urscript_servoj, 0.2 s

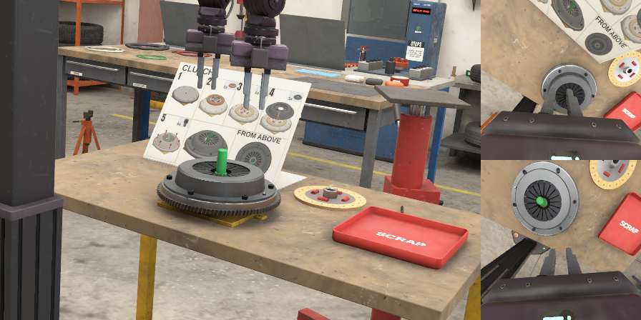R joints 100 52 -124 127 -65 -10 -53, 345 -205 1065, 0 0 -100, 55 -83 0, 20. L joints 96 7 -118 86 -64 8 22, 472 2 1064, 0 0 -100, 55 -84 0, 20. Torso joints 946. Base. Camera -870 -909 1296, 83 50 -24, 53 -84 9
servoj([1.7524, 0.9118, -2.1684, 2.2124, -1.1333, -0.1764, -0.9253]) # right
rq_move(208) # right
servoj([1.6837, 0.1258, -2.0513, 1.4930, -1.1105, 0.1476, 0.3843]) # left
rq_move(208) # left
set_torso([0.946])
set_base([0.000, 0.000, 0.0000])

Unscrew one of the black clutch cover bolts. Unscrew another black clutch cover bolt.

servoj([1.7680, 0.9171, -2.1625, 2.2248, -1.1464, -0.1638, -0.9167]) # right
servoj([1.7030, 0.1265, -2.0544, 1.5051, -1.1099, 0.1616, 0.3939]) # left
set_torso([0.926])
set_base([0.000, 0.000, 0.0002])
